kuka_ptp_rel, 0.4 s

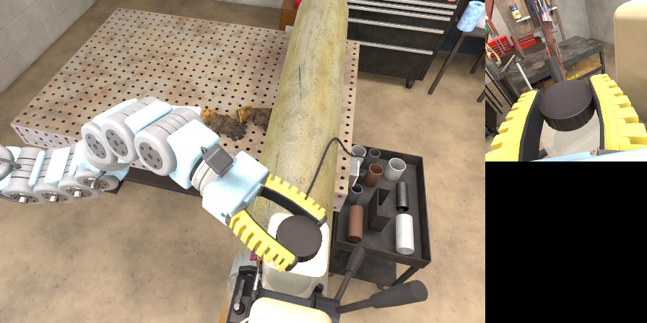R joints 36 25 -24 17 141 23 11, 931 -185 734, 91 -38 -17, -39 -92 0, 52. Torso joints 464. Camera 899 -376 1129, -15 59 -79, 97 25 0

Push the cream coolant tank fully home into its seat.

PTP_REL {A1 0.13, A2 0.08, A3 0.08, A4 -0.08, A5 0.28, A6 0.00, A7 0.11}
GRIP(90.7)
